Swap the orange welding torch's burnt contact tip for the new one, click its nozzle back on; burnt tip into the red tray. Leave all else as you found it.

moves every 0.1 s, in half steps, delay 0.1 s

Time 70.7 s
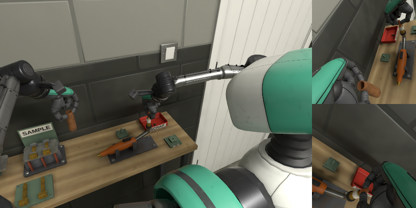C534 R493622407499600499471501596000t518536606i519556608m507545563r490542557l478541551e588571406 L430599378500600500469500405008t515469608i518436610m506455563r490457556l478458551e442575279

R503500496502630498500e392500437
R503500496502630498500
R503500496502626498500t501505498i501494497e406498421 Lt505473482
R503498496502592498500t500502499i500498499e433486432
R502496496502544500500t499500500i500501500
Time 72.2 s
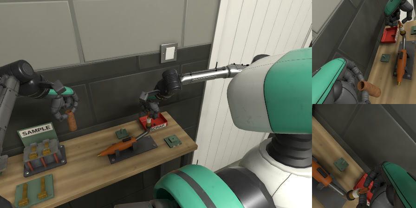C534 R493622407501600500427501568006t517532607i518562608m506543571r490540562l479540556e593572408 L430598378500600500469500405008t516469608i518436610m506455563r490457556l478458551e442575279

R496500502498388502500m500500502r500500502l500500502
R496498502498394500500r500500502
R496500500496396500500t500503500i501497500r500500502l500500501
R496500498496392500500t500505500i501495500r500500502e457560497
R496500498496388500500
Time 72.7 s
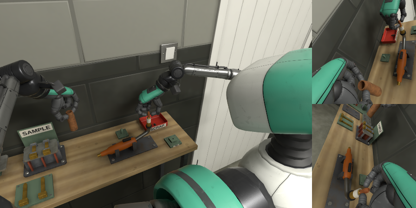C534 R493622407501600501402501481004t518533607i518561608m506543574r490540565l479539559e600583411 L430598378500600500469500405008t518469608i518437610m506455563r490457556l478458551e442575279

R498500498498382500500i500495500
R498500498498378500500t500497500i500495500
R498500496498408500500t500498499i500499499
R500498496498454500500t500502497i501497497m500500499r500500499l500500499
R502500500502524498500t500507496i501495496m500500497r500500497l501500497
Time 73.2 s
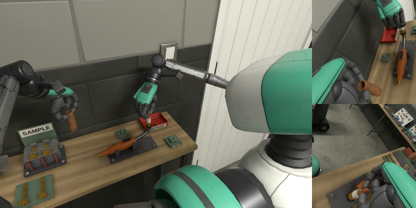C534 R492622407499600500453499412001t518533607i519556608m506543574r490540566l479539560e579589405 L430599378500600500469500405008t519469608i518437610m506455563r490457556l478458551e442575279

R504500502502584498500i501494497e587506536
R506498501502616500500t500508497i501494498m500500497r500500497l501501497
R506498501500620502500m500500497r500500497
R504500502500616502500i501493497m500500497r500500497l500500498e577468517
R504500500500612500500t502507496m500500497r500500497l500500498
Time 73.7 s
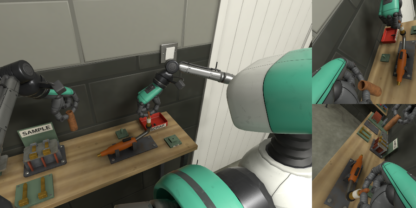C534 R492622407500600500406500467000t516535606i519556608m506543569r490540561l479540556e595589410 L430599378500600500469500405008t519469608i518437610m506455563r490457556l478458551e442575279

R504500500500610500500
R504500500500610502500m500500497r500501497l500501498e501438494
R504500500502610502500
R506500497502616500500
R506500497502622498500t502506497m500501498r500501499l500501498e424460473
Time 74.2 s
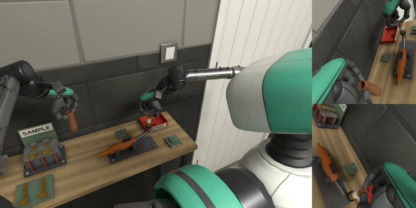C534 R493622407500600499418500557000t517535606i519556608m506543565r490541558l479541553e599576410 L430599378500600500469500405008t519469608i518437610m506455563r490457556l478458551e442575279

R506500497502628498500
R504500498502630500500
R503500496502632500500m500501499r499501499e389498447
R503500496502630498500e392496437
R502500496502630498500
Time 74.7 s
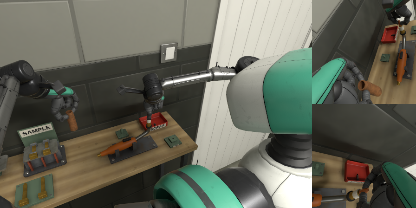C534 R494623407499600499513501599000t518535606i519556608m506545563r490542556l478542551e578571402 L430598378500600500469500405008t519469608i518437610m506455563r490457556l478458551e442575279

R502500496502626498500e404500421
R502498496502590498500e434494435
R502496498502542500500
hold
R502498500
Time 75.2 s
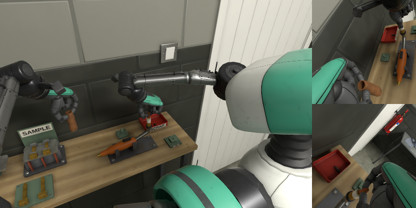C534 R494623407500600500576500565000t518535606i519555608m506545563r490542556l478542551e559571387 L430599378500600500469500405008t519469608i518437610m506455563r490457556l478458551e442575279

Rt501505498i501495497r500501499
R502498498500502500500t500503499i500497498r500501500
R500498498500508500500t500501500i500499500r500499500e493492489
R500500500500494500500t500499500i500501500r500499500e504492500
R500500502500444500500t500498500i500502500e537494536
R502500502500398500500t500498500i500502500e575494568
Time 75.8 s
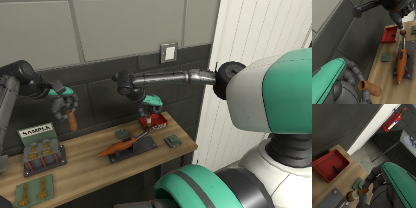C534 R493623407500600500577500564002t518534607i519556608m506545563r490542556l478542551e559570386 L430599378500600500469500405008t519469608i518437610m506455563r490457556l478458551e442575279

R502500504500374500500t500497500i500502500
R500496504500372500500t500498500i499503500e603496568 Lt501473481
R500498502498370500500t500500499i499504500m500499502r500500502l500499501
R498498500498370500500t500501500m500499505r500499504
R498500500498370500500m500500506r500501505l501498505e604518544
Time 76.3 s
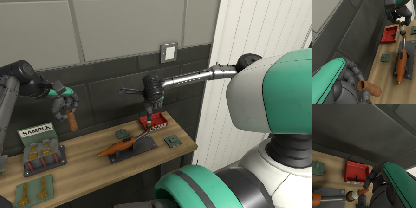C534 R493623407501600500487500599007t518531606i518561608m506545563r490542556l478541551e580569402 L430599378500600500469500405008t517469608i518436610m506455563r490457556l478458551e442575279

R498500500498374502500m500500506r500499506l501499504
R498500500498380502500m500500506l501498504
R498500500498386502500m500499504r500498503l500499504
R498500500498390502500m500499503r500500502e530544513
R496500502496394502500m500500502r500500502
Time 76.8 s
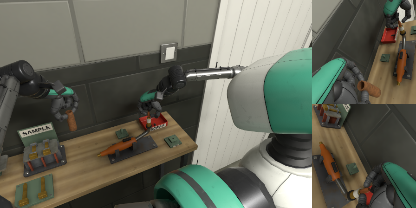C534 R493622407501600501407501536006t518532606i518562608m506544572r490540564l479538557e600577410 L430599378500600500469500405008t515469608i518436610m506455563r490457556l478458551e442575279

R496500502496396500500t500505500i501495500l500501501
R496500500498392500500e445560493
R498500496498386500500i501495500
R498500496498378500500t499497500i500495500
R498500496498386500500t500498499i500499499
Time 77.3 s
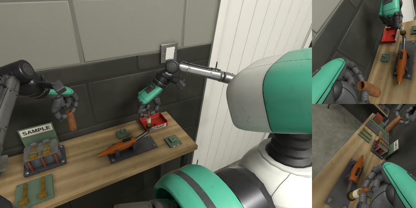C534 R492622407500600501415500447000t518536607i519558608m506544574r490540566l478539559e593589410 L430598378500600500469500405008t515469608i518436610m506455563r490457556l478458551e442575279

R498500496498424500500t500502498i501497497m500500499r500500499l501500499
R502500498500480498500t500506497i501494496m500500497r500500497l501500497 Lt505473482
R504500502502550498500t500507497i501494497
R504500502502600498500t500507497i501494497m500500497r500500497l501500497e600502540
R504500502500620500500t501505498i501495498m500500497r500500497
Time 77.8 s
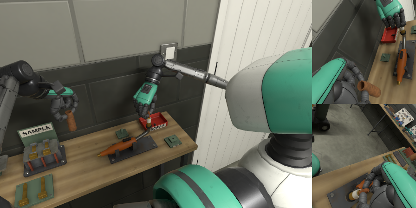C534 R492622407500600500443500418000t518535606i519555607m507544572r490540564l479539557e581590406 L430599378500600500469500405008t516469608i518436610m506455563r490457556l478458551e442575279

R504500502500620500500t501506497i501494497m500500497r500500497l500500498
R504500500500616502500i501493497m500500497r500500497l500500498
R504500500500612502500t501507497m500500497r500500497l500500498e541450505
R506500499500610502500m500500497l500501498e518438498
R506500499500608502500m500500497r500501498l500501498
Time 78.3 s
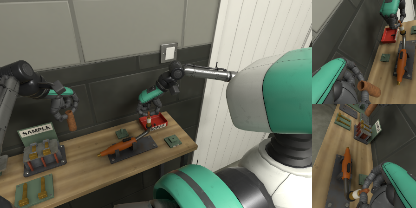C534 R492622407501600500400501503000t517535606i519556607m507544567r490540559l479540554e601584411 L430599378500600500469500405008t516469608i518436610m506455563r490457556l478458551e442575279

R506500497502610500500m500500497e466448486
R504500498502618500500
R504500498502626500500m500501499r500501499l500501499e414460468
R504500498502630500500
R504500498502630498500 Lt506473481
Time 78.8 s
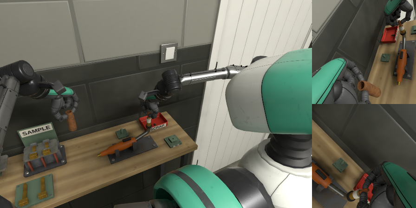C534 R493622407500600499447501585000t517536606i519556608m507544563r490541557l478541551e591572407 L430599378500600500469500405008t516469608i518436610m506455563r490457556l478458551e442575279

R503500496502630498500t501506497i502492496r499502499e392496443
R503500496502630498500e393504434
R503500496502630498500e399510428
R502500496502618498500t500504498i500495497e412496420
R502500496502580500500t500501500i500499500r500499500e442488440
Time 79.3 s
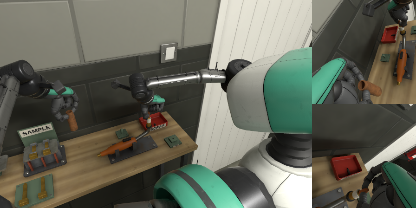C534 R494623407500600499552501585000t518535606i520555608m507545563r490543556l478542551e565572393 L430599378500600500469500405008t519469608i518437609m506455563r490457556l478458551e442575279

R502498498502526500500t500500501i500501501
R502500500500454500500t500499500i500502500e532498532 Le500498500
R502500502500400500500t500498500i499503500
R502498504500374502500t500497500i499503500e594490575
R500498504500370500500t500497500i500503500
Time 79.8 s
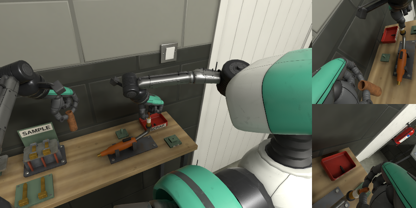C534 R493623407501600500554500584003t518534606i519558608m507545563r490542556l478542551e565570392 L430598378500600500469500405008t519469608i518437609m506455563r490457556l478458551e442575279

R498498502498372500500t500499500i500503500m500499504r500499502l500499503
R498498500498372500500i499502500m500498507r500499506
R500498500498370502500m500498507r500499505l501498506
R500500500498372502500m500500506e595530537
R498500502498378502500m500501504r500500502l500500503
